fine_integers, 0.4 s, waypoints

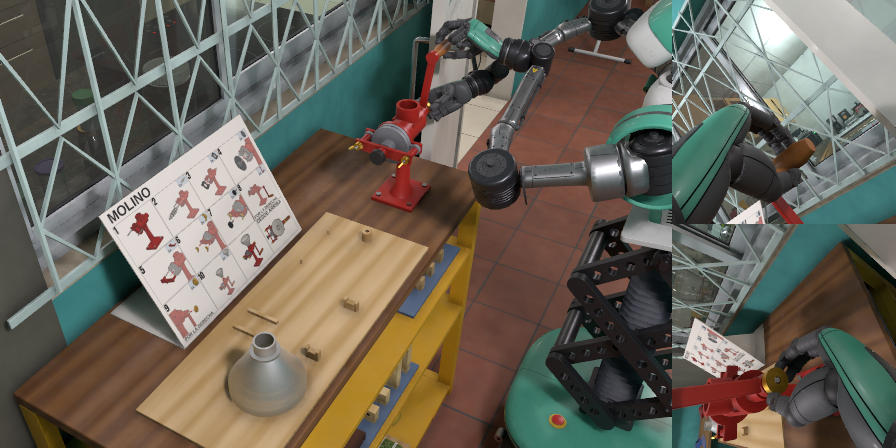R 580 39 185, 1 100 -1, 87 -1 -48, 21, tips 17 28 124, 23 67 125, 6 61 124, -10 43 56, -22 41 51. L 562 8 339, 85 14 -51, -52 3 -85, 22, tips 16 -27 124, 24 -64 125, 7 -64 125, -10 -43 56, -22 -42 51. Base. Camera 17 1468 1024, 39 -68 -62, -87 -50 0
58025,3945,18520,-14237,-8306,-8321,2129,1652,2781,12365,2271,6728,12509,594,6091,12368,-994,4286,5563,-2166,4150,5113,56153,844,33891,-15986,15202,-7554,2172,1604,-2742,12413,2434,-6423,12540,687,-6404,12500,-1034,-4276,5561,-2184,-4172,5061,0,0,0

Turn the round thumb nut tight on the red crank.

58236,3818,18782,-14657,-7167,-7277,672,2649,5380,11365,2065,4970,11910,596,5642,12198,-1006,4310,5520,-2120,4096,5151,56121,843,33886,-15974,15243,-7536,675,1719,-5643,11309,2146,-4791,11975,554,-5123,11944,-1071,-4224,5595,-2124,-4113,5151,10,-11,-4
